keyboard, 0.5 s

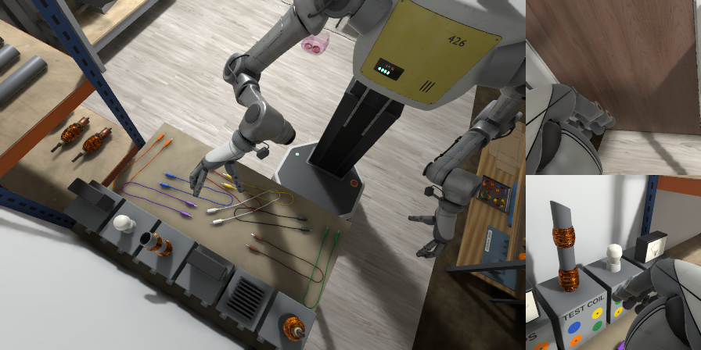R -66 698 249, -1 85 -53, -100 -5 -5, 104, tips 9 -10 133, 25 112 135, 6 113 135, -11 113 131. L 595 872 166, -21 98 -2, -11 0 99, 104, tips 9 10 133, 25 -112 135, 7 -113 135, -11 -113 131. Base. Camera 1720, 7 92 39, 100 -8 0

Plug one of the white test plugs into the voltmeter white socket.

R> a1 f9 w12 i1 e3 l2
